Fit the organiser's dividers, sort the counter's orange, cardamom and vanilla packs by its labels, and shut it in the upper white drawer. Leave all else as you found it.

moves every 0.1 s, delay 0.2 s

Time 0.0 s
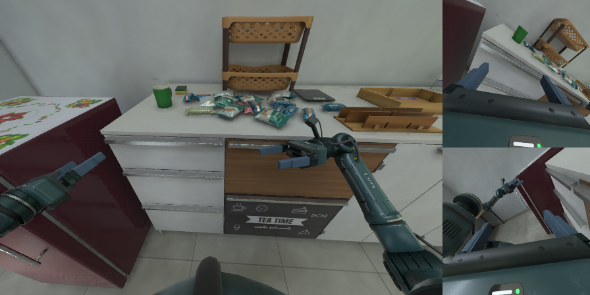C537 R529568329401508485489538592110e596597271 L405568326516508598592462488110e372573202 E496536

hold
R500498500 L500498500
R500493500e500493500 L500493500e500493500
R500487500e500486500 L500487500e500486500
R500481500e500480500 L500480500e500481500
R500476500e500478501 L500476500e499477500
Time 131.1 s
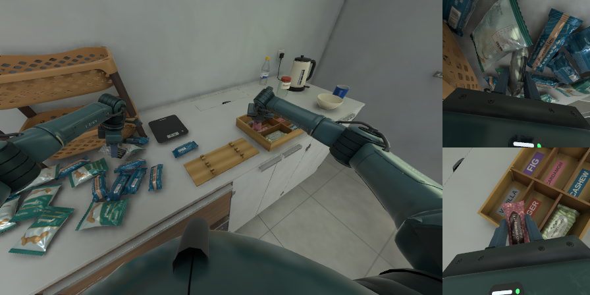C544 R544605410515577563597500477037e576562312 L386613356464592485547504412029e395554290 E492544

hold
hold
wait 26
L504499501500497499500
L508499502500493497500
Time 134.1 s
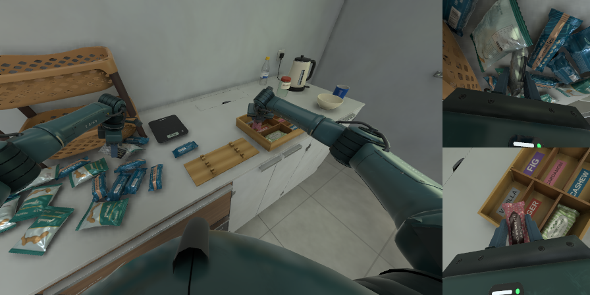C544 R544605410515577563597500477037e576562312 L386613356464592485547504412029e395554290 E492544

L513499503501489496500
L514499503502486495500
L515499502503483496500
L514499500502480497500
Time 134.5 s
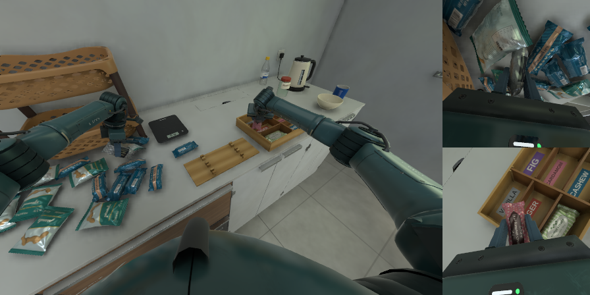C544 R544605410515577562597500477037e576562312 L389613357470594481557502418029e398553292 E492544

L513499498501478498500
L512499497501477499500
L513499496502477499500
L512500496502476499500
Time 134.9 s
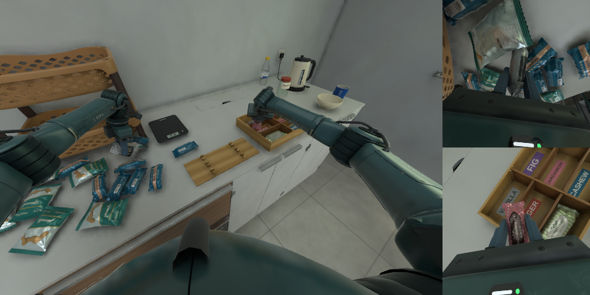C544 R544605410515577562597500477037e576562312 L395613357480595476579501439029e402553294 E492544

L512500497502476499500
L512500497501477499500
L512499497501478498500
L511499497501478498500
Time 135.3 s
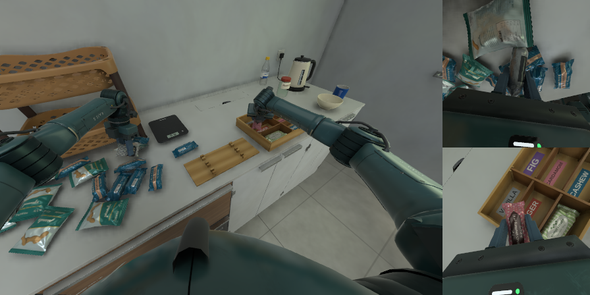C544 R544605410515577563597500477037e576562312 L400612355490596474595502469029e403554295 E492544

L510500498501481499500
L508500498501486500500
L504499499501492500500
hold
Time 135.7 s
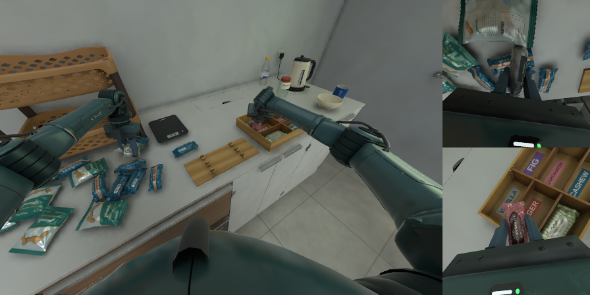C544 R544605410515577563597500477037e576562312 L405612354499596473600500498029e402555294 E492544

L500500500
hold
hold
hold
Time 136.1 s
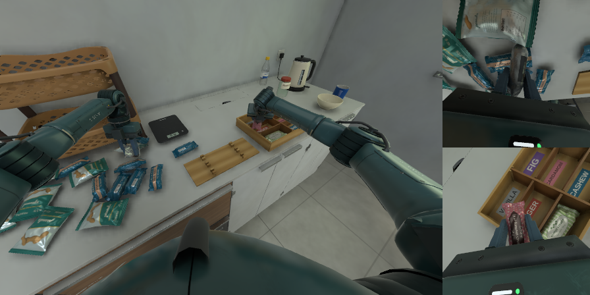C544 R544605410515577563597500477037e576562312 L405612354501597474600500503029e401556293 E492544

hold
hold
hold
hold
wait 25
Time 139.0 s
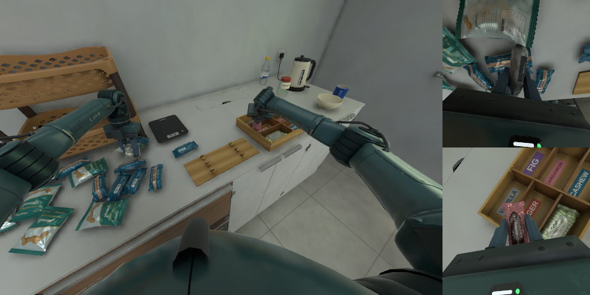C544 R544605410515577563597500477037e576562312 L405612354501597474600500503029e401556293 E492544

hold
hold
hold
hold
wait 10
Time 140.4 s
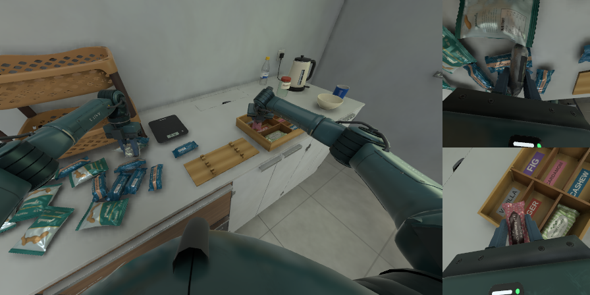C544 R544605410515577563597500477037e576562312 L405612354501597474600500503029e401556293 E492544

hold
L500498498498500500500
L501495496496500500500
L502492495494500500500
L502490494493500500500
L502489491493500499500
L501489489493500499500
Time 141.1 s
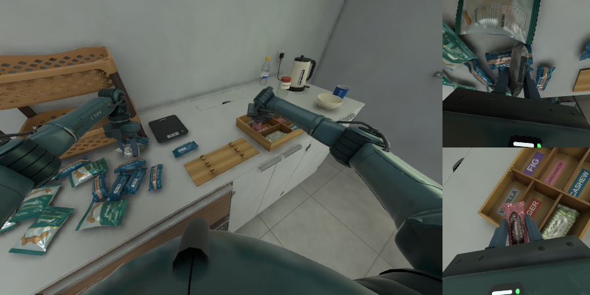C544 R544605410515577563597500477037e576562312 L406611353501595469600500503029e403555294 E492544

L500490489494500500500
L501492492495500500500
L501495495497500500500
hold
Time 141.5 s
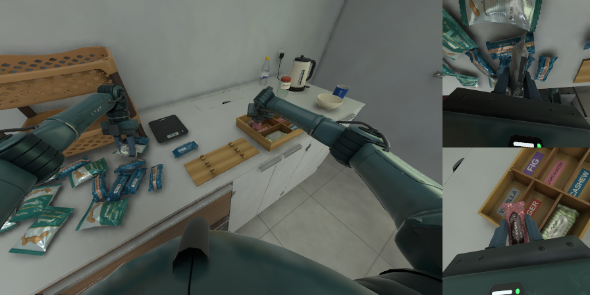C544 R544605410515577563597500477037e576562312 L406606349501592460600500503029e404553295 E492544

hold
hold
hold
hold
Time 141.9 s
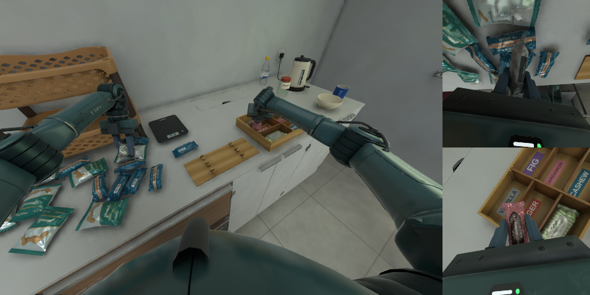C544 R544605410515577563597500477037e576562312 L406605347501591458600500503029e404552295 E492544

hold
hold
hold
hold
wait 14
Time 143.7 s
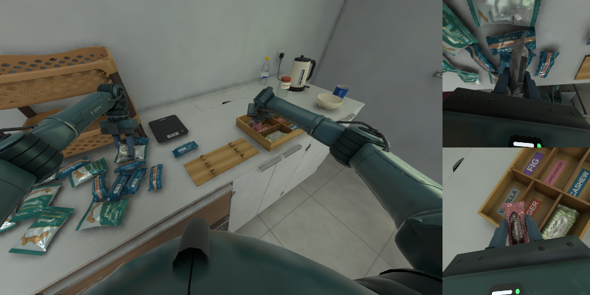C544 R544605410515577563597500477037e576562312 L406605347501591458600500503029e404553295 E492544

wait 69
R490498493500493500500 L500496500501502499500
R480496486499486499500 L500491500502504498500
R470494479499478499500 L501487499503506497500
R463493475499473499500 L501485499504507496500
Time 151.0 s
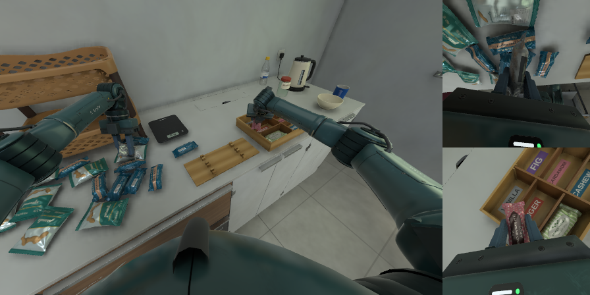C544 R540604407509577563599499487037e579562311 L406603347501591459600499500029e402552295 E492544

R459493471499471499500 L502486499506510494500e483494492
R457492470499470499500 L502489500507512493500e482492490
R457492469499469499500 L502495500508514492500e481490489
R458492469498469499500 L503499501508515491500
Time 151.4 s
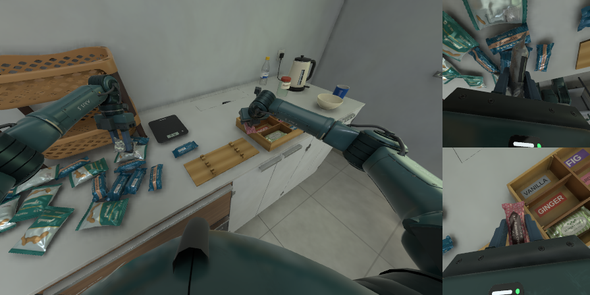C544 R525601397488578562598498522036e583562309 L407598347503594465599493488029e398551292 E492544

R458494469498469499500 L504501501508515491500
R457494469499469499500 L504501502508515491500
R457496468499469499500 L503501501509515491500
R457497469499470499500 L503501501509515491500
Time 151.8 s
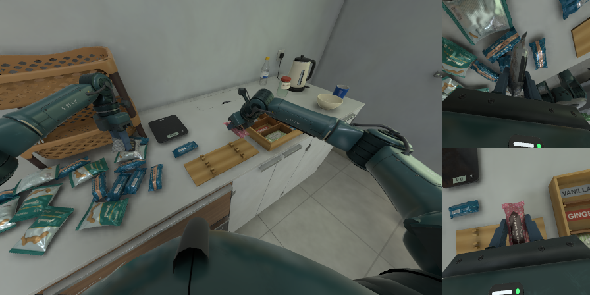C544 R505598383461579547574497567036e584561309 L409598348509597476591482463029e390549287 E492544

R458498469499470499500 L503501501509515491500
R458499469499469499500 L504500502508516491500
R459501470499469499500 L504500501508516491500
R459502470499469499500 L504500501509515491500
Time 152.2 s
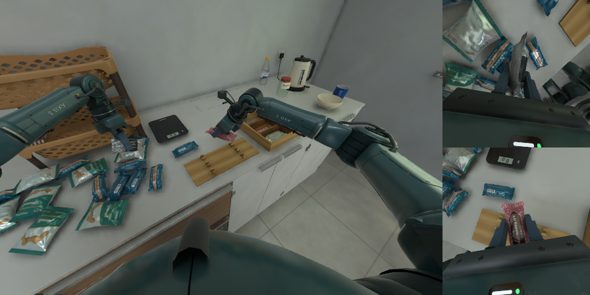C544 R487597370447581525538497592036e577561312 L410598348518597485577477441029e385551283 E492544

R459502470499469498500 L503500501509515491500
R460502470499469498500 L504500500508515491500
R461502470499470499500 L504500501507514492500
R464502472499472499500 L503500500507512493500
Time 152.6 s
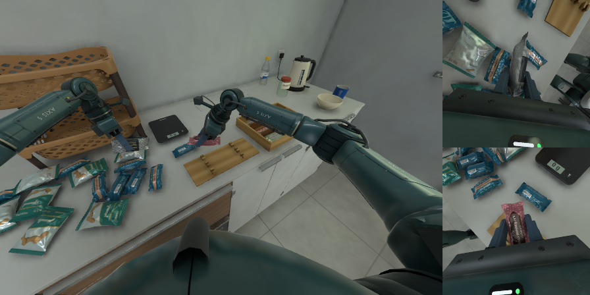C544 R469598357443582498494498600036e562562316 L412598349528596492558476422028e382553279 E492544

R469502477499476499500 L502500500506510494500
R477501482499482500500 L502500500504508495500
R488500490500490500500 L502500500502504497500
R497500497
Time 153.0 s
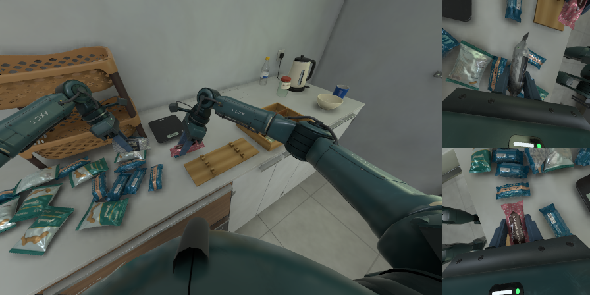C544 R457599348448583479462500593036e549561317 L413598349535593495545479413028e381554277 E492544

hold
hold
hold
hold
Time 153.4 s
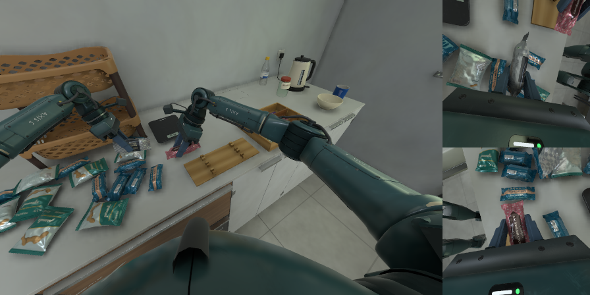C544 R455599346450583476457500590036e544560317 L413598349537593496543479412028e380555277 E492544

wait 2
B501498501
B502495501
B503492501
B503490501
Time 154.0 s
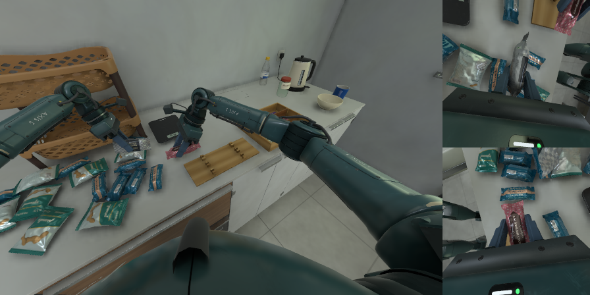C544 R455599346450583476457500590036e545560317 L413598349537593496543479412028e381555277 E492544

B504489501
B505487502
B506484502
L500500501 B507482502
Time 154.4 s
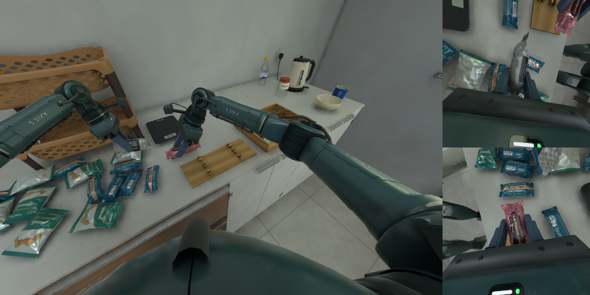C544 R455599346450583476457500590036e544560317 L413598349537593496543479412028e381555277 E492544

B508480502
B509478503
B510476503
B510475503
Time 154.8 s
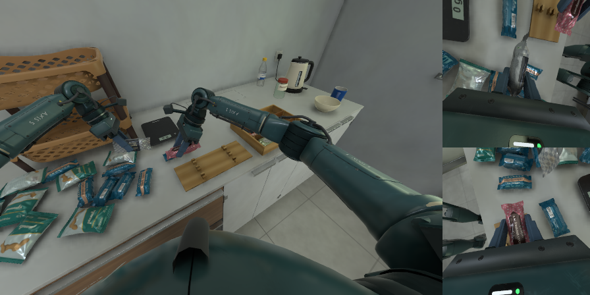C544 R455599346450583476457500590036e544560317 L413598349537593495543479412028e381555277 E492544

B511473503
B511471504
B512469504
B513468504
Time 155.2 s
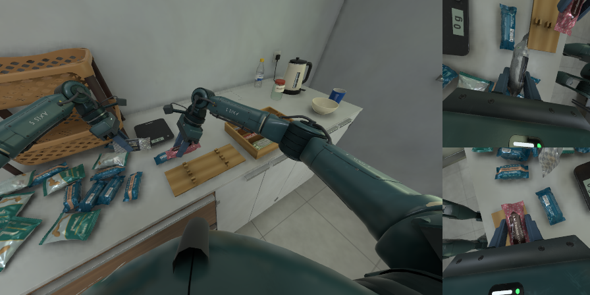C544 R455599346450583476457500590036e544560317 L413598349537593496543479412028e381555277 E492544

B513466504
B514465504
B514464505
B515463505
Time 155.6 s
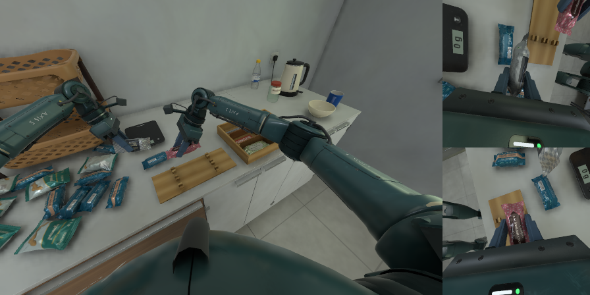C544 R455599346450583476457500590036e543560316 L413598349537593495543479412028e379554276 E492544

B515462505
B515461504
B516460505
B516460505
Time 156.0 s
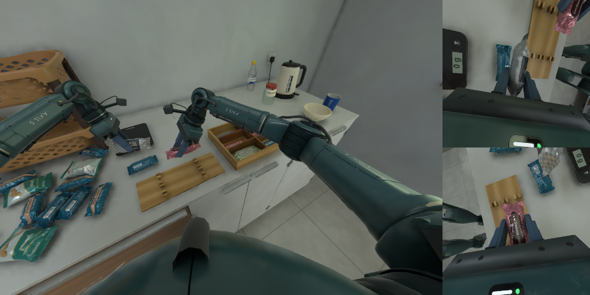C544 R455599346450583476457500590036e543560316 L413598349537593495543479412028e379555276 E492544

B516459505
B516459505
B517459505
B517459505
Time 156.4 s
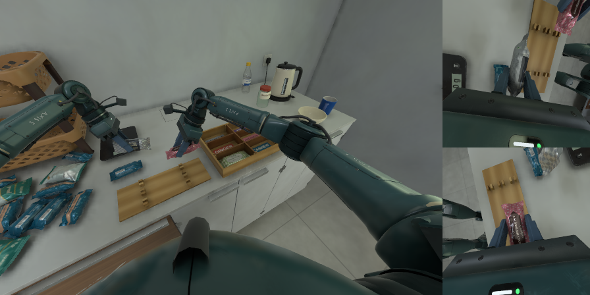C544 R455599346450583476457500590036e544560317 L413598349537593495543479412028e381555277 E492544

B517458505
B516458506
B516459505
B516459505
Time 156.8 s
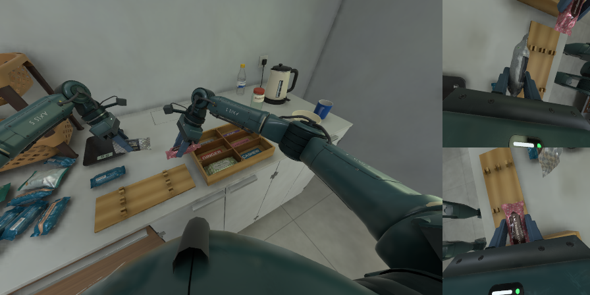C544 R455599346450583476457500590036e544560317 L413598349537593495543479412028e381554277 E492544

B516460505
B516460505
B516461505
B515462505
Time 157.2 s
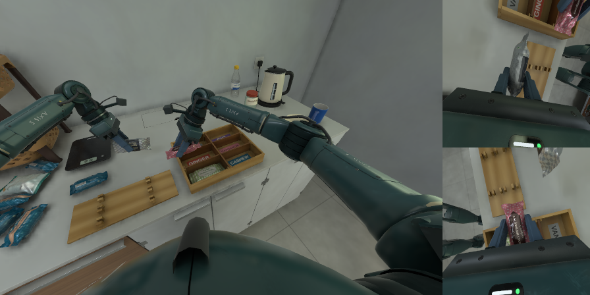C544 R455599346450583476457500590036e544560317 L413598349537593495543479412028e381555277 E492544

B514463505
B514464504
B514465504
B514466504
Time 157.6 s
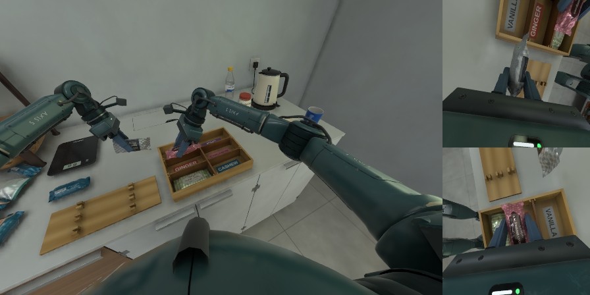C544 R455599346450583476457500590036e543560316 L413598349537593495543479412028e379554276 E492544

B513467504
B512469504
B511471504
B511473504
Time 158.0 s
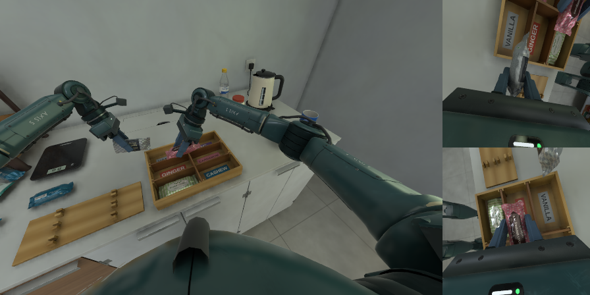C544 R455599346450583476457500590036e544560317 L413598349537593495543479412028e380554277 E492544

B510474503
B510476503
B509478503
B508480502
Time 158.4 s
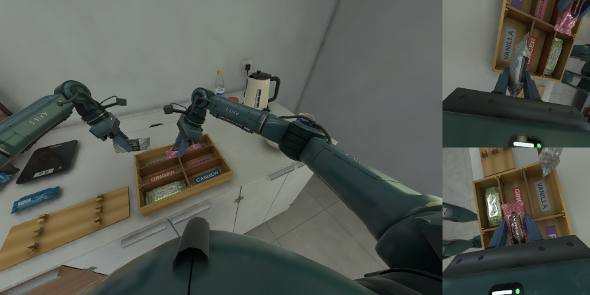C544 R455599346450583476457500590036e544560317 L413598349537593495543479412028e381555277 E492544

B507481502
B506484502
B505486502
B505488501
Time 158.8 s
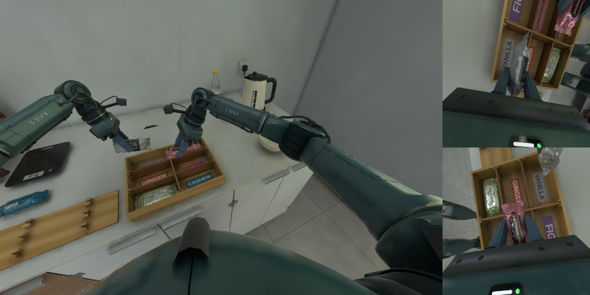C544 R455599346449583476457500590036e544560317 L413598349537593495543479412028e380554277 E492544

B504490501
B503493501
B502495501
hold
